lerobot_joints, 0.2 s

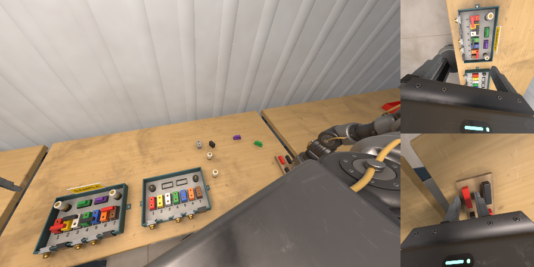R joints 69 93 -129 91 -30 0 -68, 179 -674 43, 0 1 -100, 41 91 0, 32. L joints 132 52 -127 124 -74 19 -147, 430 370 373, 0 0 -100, 84 -54 0, 110. Torso joints 913. Base. Head -28 49. Camera 119 -37 756, 58 -31 -75, -48 -88 0
{"right_j1.pos": 69.1, "right_j2.pos": 93.3, "right_j3.pos": -129.1, "right_j4.pos": 91.3, "right_j5.pos": -30.0, "right_j6.pos": 0.3, "right_j7.pos": -68.4, "right_grip.pos": 29, "left_j1.pos": 132.1, "left_j2.pos": 52.1, "left_j3.pos": -127.4, "left_j4.pos": 123.6, "left_j5.pos": -74.4, "left_j6.pos": 19.0, "left_j7.pos": -146.9, "left_grip.pos": 100, "t1.pos": 913.2, "forward.pos": 0.0, "left.pos": 0.0, "turn_left.pos": 0.0, "pan.pos": -28.5, "tilt.pos": 48.8}

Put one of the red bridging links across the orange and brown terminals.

{"right_j1.pos": 68.0, "right_j2.pos": 92.0, "right_j3.pos": -130.3, "right_j4.pos": 90.4, "right_j5.pos": -27.6, "right_j6.pos": 0.6, "right_j7.pos": -67.9, "right_grip.pos": 29, "left_j1.pos": 132.1, "left_j2.pos": 52.2, "left_j3.pos": -127.4, "left_j4.pos": 123.7, "left_j5.pos": -74.5, "left_j6.pos": 19.0, "left_j7.pos": -146.9, "left_grip.pos": 100, "t1.pos": 913.2, "forward.pos": 0.0, "left.pos": 0.0, "turn_left.pos": 0.0, "pan.pos": -28.5, "tilt.pos": 48.8}
